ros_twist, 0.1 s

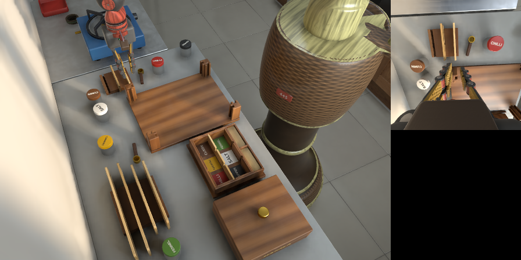R 500 -464 120, 1 1 -100, -93 38 0, 22. Base. Camera 935 281 917, -42 -40 -82, -69 72 0

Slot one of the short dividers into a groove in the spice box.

twist: {linear: {x: -0.001, y: -0.231, z: -0.024}, angular: {x: 0.00, y: 0.00, z: 0.00}}
gripper: {position: 0.022}
cmd_vel: {linear: {x: 0.000, y: 0.000}, angular: {z: 0.00}}
